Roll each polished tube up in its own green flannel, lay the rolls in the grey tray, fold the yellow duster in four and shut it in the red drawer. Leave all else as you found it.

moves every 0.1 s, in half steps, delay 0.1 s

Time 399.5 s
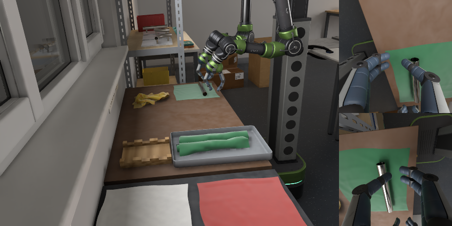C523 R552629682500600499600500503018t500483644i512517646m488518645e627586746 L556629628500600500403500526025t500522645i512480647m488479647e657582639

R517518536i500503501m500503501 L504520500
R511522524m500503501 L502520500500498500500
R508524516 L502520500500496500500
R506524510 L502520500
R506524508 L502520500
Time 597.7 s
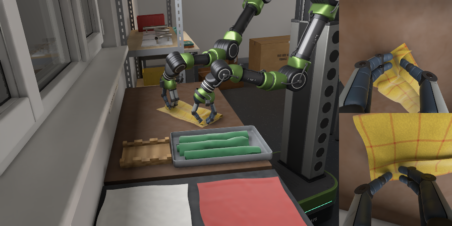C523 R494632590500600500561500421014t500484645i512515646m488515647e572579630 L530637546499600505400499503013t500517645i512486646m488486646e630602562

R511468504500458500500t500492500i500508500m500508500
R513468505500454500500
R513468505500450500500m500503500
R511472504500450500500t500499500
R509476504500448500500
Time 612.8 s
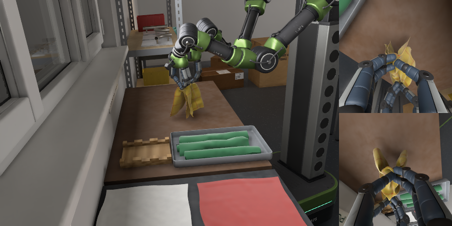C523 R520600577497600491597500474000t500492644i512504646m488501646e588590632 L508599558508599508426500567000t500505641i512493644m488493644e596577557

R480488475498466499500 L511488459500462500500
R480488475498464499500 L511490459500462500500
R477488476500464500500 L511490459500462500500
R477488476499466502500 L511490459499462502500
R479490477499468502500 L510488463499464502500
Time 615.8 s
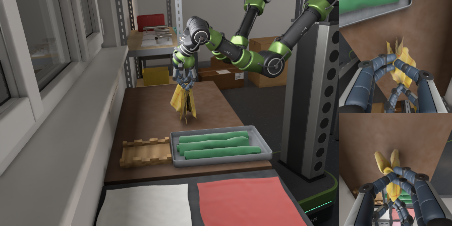C523 R513596569501600490599500512000t500494643i512504646m488497644e582585629 L511596544504599509405501530000t500505641i512493644m488493644e600581553

hold
hold
hold
hold
R504502501499500502500 L504502501501500503500
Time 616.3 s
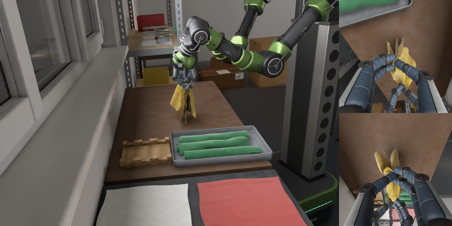C523 R513596569501600490599500512000t500494643i512504646m488497644e582585629 L511596544504599509405501530000t500505641i512493644m488493644e600581553

R506508502498500506500 L506508502500500504500
R508516501498500510500 L510516502500500511500
R512524502499500515500 L513522501501498515500
R518530503499500519500 L522530500499498519500
R525532501498500521500 L528532500500498522500
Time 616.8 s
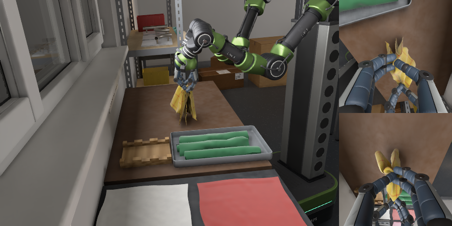C523 R514600569495599489599507512000t500494643i512504646m488497644e586589631 L513599544497599510405494530000t500505641i512493644m488493644e605585554

R533532502498500521500 L536532501500498522500
R542530503498500521500 L542530501500498522500
R549526502499500519500 L551526500499498519500
R555524502500500517500 L557524503500498517500
R558522501500500517500 L559522501500498517500
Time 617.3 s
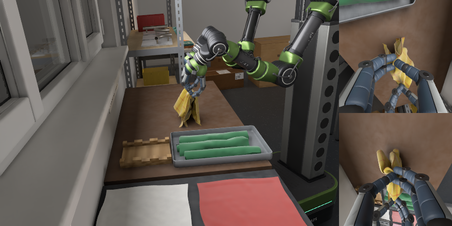C523 R521605569481598489597520512000t500494643i512504646m488497644e596596636 L520605544483598510406481529000t500505641i512493644m488493644e619595556

R559522501499500515500 L559522501501498515500
R557526503499500515500 L559526501501498515500
R557530503499500513500 L559528501499498513500
R557534503499500513500 L559532501500500511500
R557536503500500511500 L558534501500500511500
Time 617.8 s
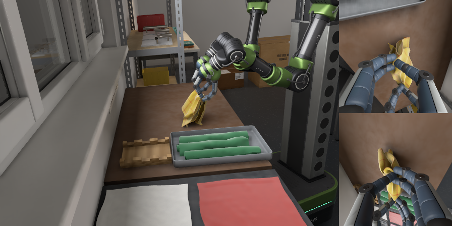C523 R532611569472595488595529512000t500494643i512504646m488497644e606601643 L531611544473596509408472528000t500505641i512493644m488493644e635603559

R557536503500500511500 L557536503500500511500
R557538503501500509500 L557538503498500510500
R555538502501500509500 L557538503499500508500
R553538501499500508500 L557538503499500508500
R551538502499500508500 L552538503500500506500
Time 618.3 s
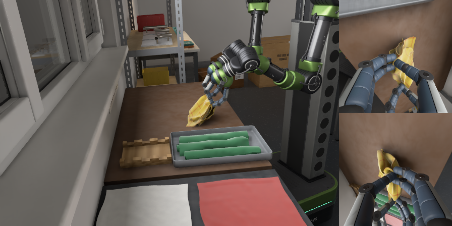C523 R542618569466593488593535512000t500494643i512504646m488497644e613605649 L542618544467594509410466528000t500505641i512493644m488493644e649607564

R550536504 L551536502500500506500
R548536503499500504500 L547536501
R546536503 L546534503500500504500
R544536504499502502500 L544536502
R544536504 L544536504
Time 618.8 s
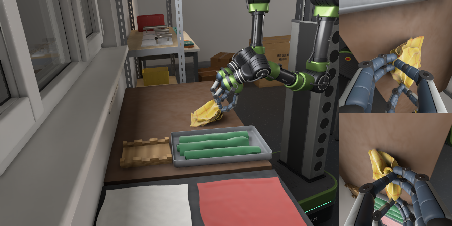C523 R551625569463592488592538512000t500494643i512504646m488497644e618606655 L551625545464593509411463528000t500505641i512493644m488493644e661608568

R544534504499502504500 L544534502499500502500
R542534503 L544534504499500502500
R540532502 L542532503
R535528503499500502500 L535528503499498502500
R529522503 L527522502
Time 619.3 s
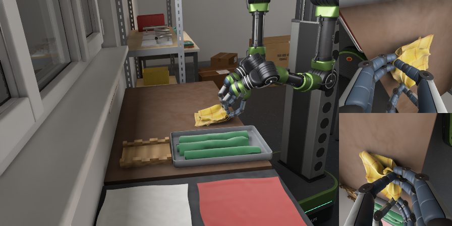C523 R559632569461591487591540510000t500494643i512504646m488497644e621607659 L559632545463592509412462528000t500505641i512493644m488493644e670608572

R521516502 L521516502499500502500
hold
R506504502
hold
hold
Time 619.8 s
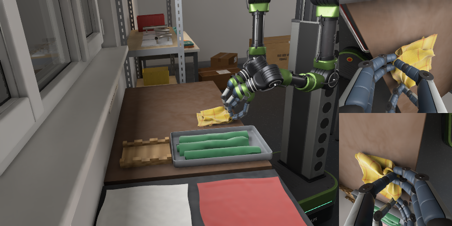C523 R561634570461591487591540510000t500494643i512504646m488497644e621607660 L561634545462592509412461528000t500505641i512493644m488493644e673608574

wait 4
R501500503
hold
hold
Lt500484491i500514493m500514493
Lt500497498i500503498m500503498
Lt500512504i500490502m500490502
Lt500518504i500485502m500485502
Lt500519505i500484503m500483503
Lt500510502i500491501m500491501
Lt500503501
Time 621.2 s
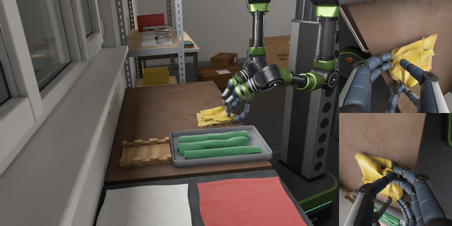C523 R561634570461591487591540510000t500494643i512504646m488497644e621607660 L561634545462592509412461528026t500522645i512479647m488479646e673608574

Rt500524485
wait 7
Lt500501499m500499500
L504494501
L506490500t500501500
L506484500
L507478498501500498500
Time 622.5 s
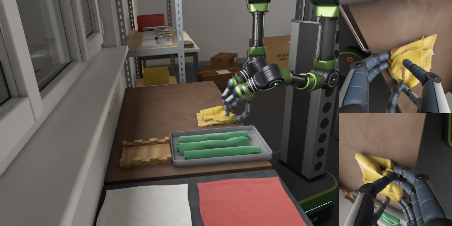C523 R561634570461591487591540511000t500495643i512505646m488497644e621607660 L562633545462592509412461528030t500524645i512478646m488477646e673608574

L505474498500500496500t500503500i500496500m500497500
L497468497497504492500
L487466495491508490500t500502500i500497500
L472462494486512486500
L459460491483516483500
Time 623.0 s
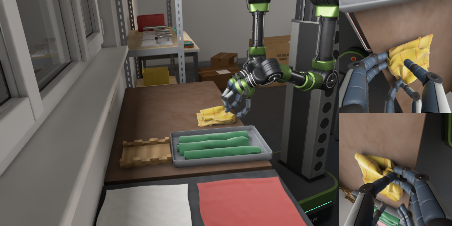C523 R561634570461591487591540511000t500495643i512505646m488497644e621607660 L560627543468595506411468533036t500527645i512474646m488474646e668608571

L447462493483520478500
L440466494484524479500
L436474499487530478500
L433480502488534480500
L429488507491538479500
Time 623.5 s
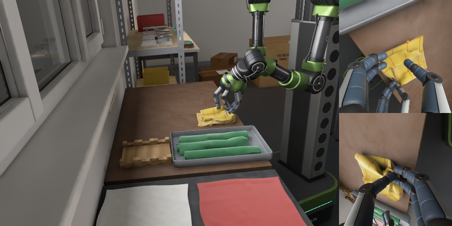C523 R561634570461591487591540510000t500495643i512505646m488497644e621607660 L550622542481598501415483549036t500527646i512474646m488474646e648607563

L427494511495540481500
L425498512496542481500
L427500512496542483500
L431498512498538484500
L440498511497534486500
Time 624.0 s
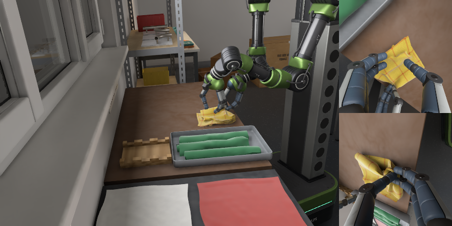C523 R561634570461591487591540510000t500495643i512505646m488497644e621607660 L536622544494600501430495571036t500527646i512474646m488474646e627600557

L454498508498526489500
L467498507498520493500
L481498505
hold
hold
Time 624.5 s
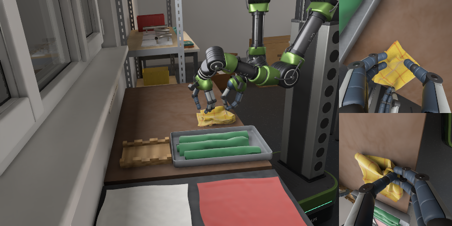C523 R561634570461591487591540510000t500495643i512505646m488497644e621607660 L529622545500600501439499579036t500527646i512474646m488474646e618594555

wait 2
L504496495500496500500t500502500i500498500m500498500
L508494490500492500500
L515490478498482499500
L521486467498474499500
L528482455498464499500
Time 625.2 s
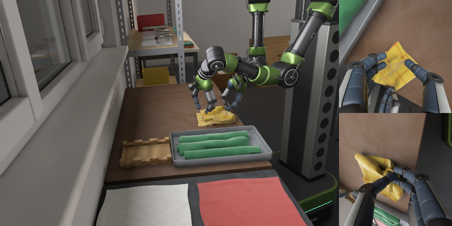C523 R561634570461591487591540510000t500495643i512505646m488497644e621607660 L530621542500600500434500575040t500529646i512472647m488472646e619595555

L533480446500458500500
L537478442499454502500
L541480443499452504500
L546484447499454508500
L550488453499454513500
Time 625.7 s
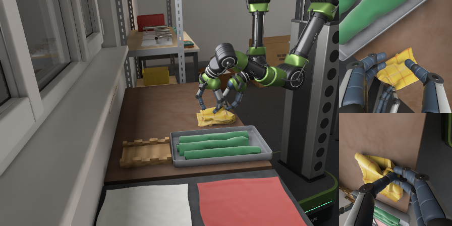C523 R561634570461591487591540511000t500495643i512505646m488497644e621607660 L536618532499600500416499555040t500529646i512472647m488472646e625598553

L556494460499456519500
L562498466498458523500
L565500469496460526500
L566502472496462528500
L566502474495462530500
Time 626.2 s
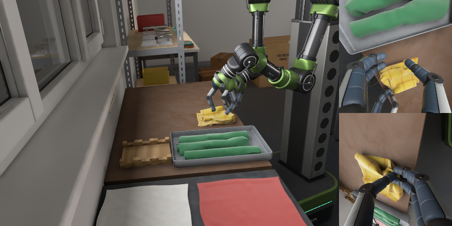C523 R561634570461591487591540511000t500495643i512505646m488497644e621607660 L547617524486599497405487529040t500529646i512472647m488472646e642605557

L566502474495462530500
L561500476496464528500
L555500478497468525500
L543500484497474518500
L532500489497482514500
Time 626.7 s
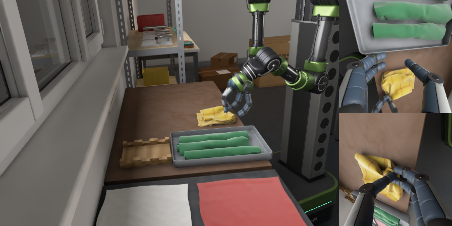C523 R561634570461591487591540511000t500495643i512505646m488497644e621607660 L558617519469594490405469507040t500529646i512472647m488472646e659608566

hold
L510500497499494504500
hold
hold
hold
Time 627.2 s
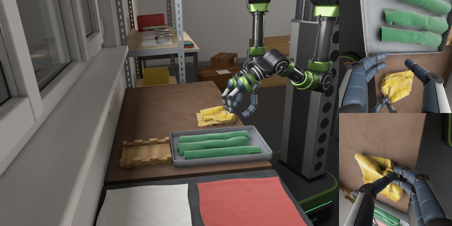C523 R561634570461591487591540511000t500495643i512505646m488497644e621607660 L561618518465593486406465501040t500529646i512472647m488472646e662608568

hold
hold
hold
L500498504
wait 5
R499498502
R497498501 B499501499
R496498500 B498502498
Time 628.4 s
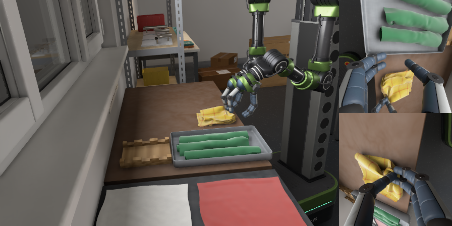C523 R561634570461591488591540510000t500495643i512505646m488497644e622607660 L561618518466593486406465501040t500529646i512472647m488472646e662608568

R496498500 B497503497
R494498500499498502500 B496503497
R492500499 B496504496
R491500501 B495505496
R489500500500498500500 B495505495
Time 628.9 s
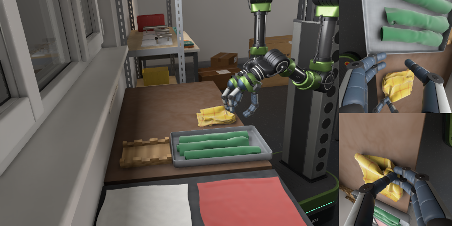C523 R561634570461591488591541510000t500495642i512505647m488497644e624607659 L562618518465593487406465502040t500529646i512472647m488472646e664608567

R487498500 B494505494
R485498499500496500500 B493506494
R485498499 B493507494
R484498498500496500500 B492508493
R482498498500496500500 B492508492
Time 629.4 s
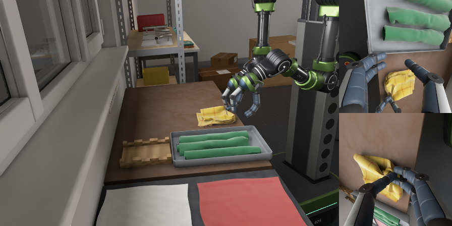C523 R562634570461591488591540510000t500495642i512505647m488497644e629607658 L564618519465593488406465504040t500529646i512472647m488472646e667608565

R480498497500496500500 B491509491
R480498497499494502500 B491509491
R479500499 B490509491
R477500499499494502500 B490509491
R475498499 B489510490
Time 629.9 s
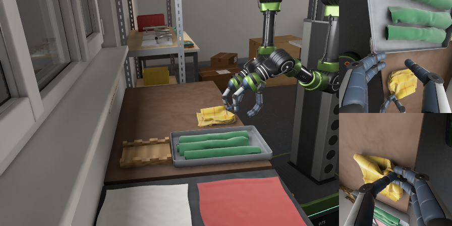C523 R562634570460591488591541510000t500495642i512505647m488497644e635607655 L567618520465593489407465507040t500529646i512472647m488472646e672608563

R475498499500494500500 B489511489
R474498496500494500500 B489511489
R474498497500494500500 B489511489
R472498496500494500500 B488512489
R472498496500494500500 B488512489
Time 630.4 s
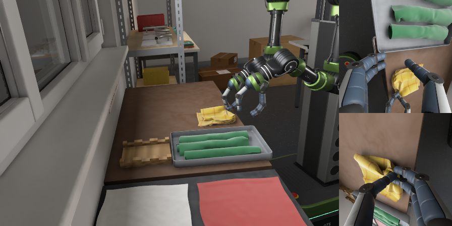C523 R562634570461591488591541510000t500495642i512505647m488497644e642607652 L570618520464593490407465511040t500529646i512472647m488472646e677608559

R472498497500494500500 B487512488
R472498497500494500500 B487512488
R472500497498494500500 B487512488
R470498497500494502500 B488512488
R470498497500494502500 B487513488
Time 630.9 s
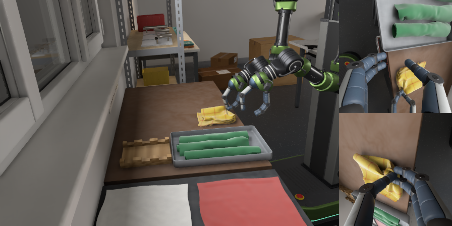C523 R562634570461591488591540509000t500495642i512505647m488497644e649606647 L574618521464593492407465515040t500529646i512472647m488472646e682608555

R470498498500492502500 B487513488
R470498496500492500500 B487512488
R470498496 B488512488
R470498498500494500500 B487512488
R470498497498494500500 B487512488
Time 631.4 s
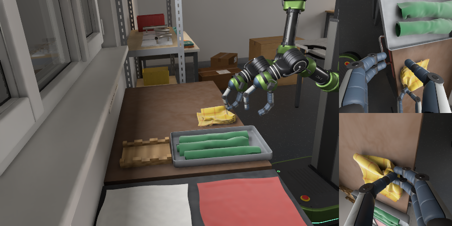C523 R562634570461591488591540509000t500495642i512505647m488497644e656605642 L578618521464593494408465520040t500529646i512472647m488472646e687608550

R472498497500494500500 B487512488
R472498497500494500500 B488512488
R472500498500494500500 B488512489
R472500496500494500500 B489512489
R472498496498494502500 B489511489
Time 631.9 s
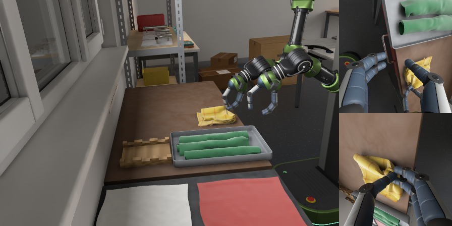C523 R562634570461591488591540509000t500495642i512505647m488497644e661604637 L582618521463593495409465523040t500529646i512472647m488472646e692608546

R474498497500494502500 B489511489
R474498499500494502500 B489510490
R476496497500494500500 B489510490
R476498498500494500500 B490510491
R478498498 B490510491
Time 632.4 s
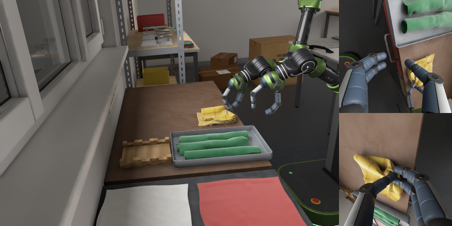C523 R562634570461591488591541510000t500496642i512505647m488497644e666603633 L585618521463593496410465526040t500529646i512472647m488472646e696608542

R478498498500496500500 B491509492
R480498498498496500500 B491508492
R482498499498496500500 B492507492
R484500499500496500500 B493507493
R484498499500496500500 B494507494
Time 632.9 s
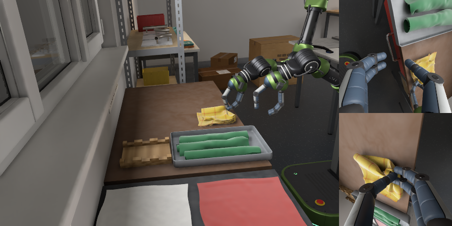C523 R562634570461591488591540509000t500496642i512505647m488497644e669602629 L588618521463593497411465529040t500529646i512472647m488472646e699608538

R484498499500496500500 B494506494
R486498499 B494505494
R488498499 B495505495
R492498502500498502500 L502498502 B495504496
R492498500 B496503497
